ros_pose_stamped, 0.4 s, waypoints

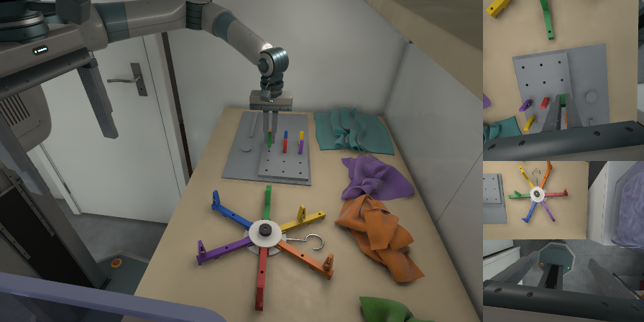R 411 -52 358, 0 0 -100, 0 -100 0, 128. L 586 477 82, 0 0 -100, -99 -17 0, 11. Base. Camera 753 -278 592, -27 74 -62, 95 32 -3
right_pose: {position: {x: 0.4110, y: -0.0525, z: 0.3580}, orientation: {x: 1.000, y: 0.000, z: -0.001, w: 0.001}}
right_gripper: {position: 0.1280}
left_pose: {position: {x: 0.5862, y: 0.4766, z: 0.0821}, orientation: {x: -0.764, y: 0.645, z: -0.002, w: 0.001}}
left_gripper: {position: 0.0111}
base: {forward: 0.0000, left: 0.0000, turn_left: 0.000}

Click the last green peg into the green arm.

right_pose: {position: {x: 0.4117, y: -0.0531, z: 0.3578}, orientation: {x: 1.000, y: 0.000, z: -0.001, w: 0.001}}
left_pose: {position: {x: 0.6187, y: 0.3419, z: 0.0911}, orientation: {x: -0.772, y: 0.636, z: -0.002, w: -0.002}}
left_gripper: {position: 0.0001}
